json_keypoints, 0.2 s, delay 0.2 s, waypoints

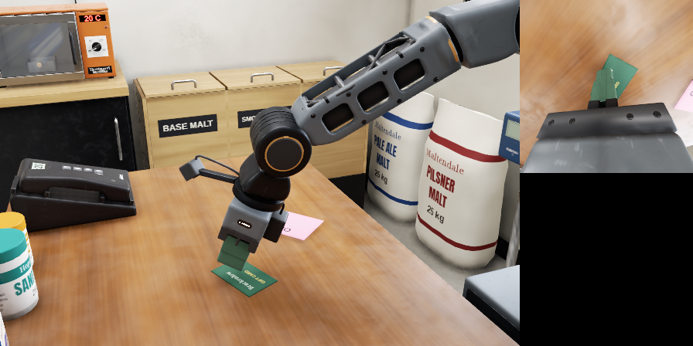R 231 557 35, 18 31 -93, 87 -50 0, 0. Camera -366 703 419, 88 -28 -39, -31 -95 -2
{"arm": {"points": [209.3, 519.6, 147.3, 222.3, 562.1, 35.4, 239.6, 552.1, 35.4]}}

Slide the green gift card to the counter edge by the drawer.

{"arm": {"points": [214.1, 524.6, 141.8, 226.4, 568.5, 30.3, 244.8, 558.0, 30.2]}}
